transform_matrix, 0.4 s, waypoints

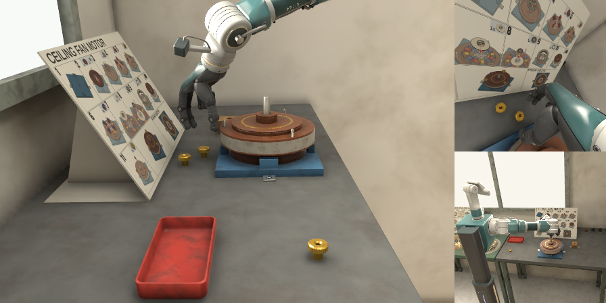R 570 -411 78, -7 6 -100, 71 -70 -9, 59, tips 11 9 124, 24 83 125, 6 83 125, -10 40 66, -21 39 60. Base. Camera 457 462 332, 6 -94 -34, -100 -5 -4
matrix: 0.700 0.711 -0.072 0.570 0.714 -0.697 0.060 -0.411 -0.008 -0.093 -0.996 0.078; gripper: 0.059; thumb: 0.011 0.009 0.124; index: 0.024 0.083 0.125; middle: 0.006 0.083 0.125; ring: -0.010 0.040 0.066; little: -0.021 0.039 0.060
base: 0.000 0.000 0.000

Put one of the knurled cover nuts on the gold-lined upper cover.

matrix: 0.700 0.714 -0.021 0.577 0.714 -0.699 0.039 -0.414 0.014 -0.042 -0.999 0.078; gripper: 0.060; thumb: 0.015 0.009 0.124; index: 0.024 0.085 0.125; middle: 0.006 0.084 0.125
